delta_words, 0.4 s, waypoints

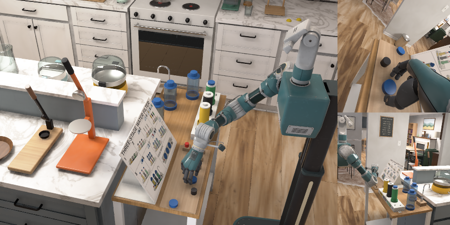R 132 1294 1219, -1 100 -1, -57 -1 -82, 47, tips 15 16 125, 24 77 125, 6 78 125, -10 40 66, -21 39 59. Base. Camera 2185, 1 60 80, 100 -2 0

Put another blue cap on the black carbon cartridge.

R down 6 close 14t500507500i500492500m500492500r500500500l500500500 B500500500
